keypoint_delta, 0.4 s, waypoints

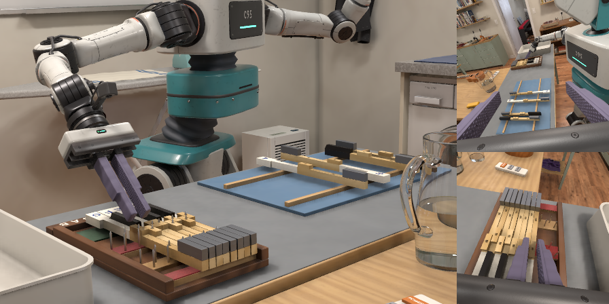R -161 344 1122, 48 68 -55, -75 0 -66, 16. L 359 -43 2006, -52 38 -76, -79 13 60, 128. Base. Camera 423, -1 22 98, 100 3 0

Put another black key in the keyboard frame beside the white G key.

R539460535518505541531506529 L500500500 B500500500
